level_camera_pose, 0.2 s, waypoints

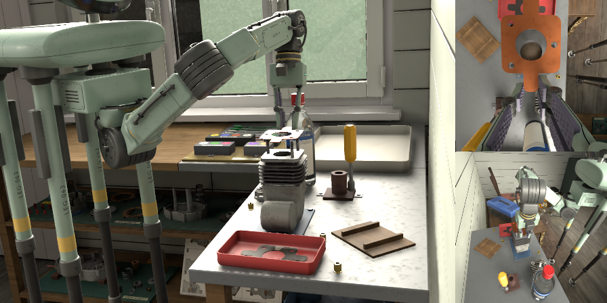R 128 300 1349, -8 97 -23, -95 0 32, 22. Base. Camera 536, -2 26 97, 100 8 0
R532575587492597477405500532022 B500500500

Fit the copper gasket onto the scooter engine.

R532576588492597477405500532013
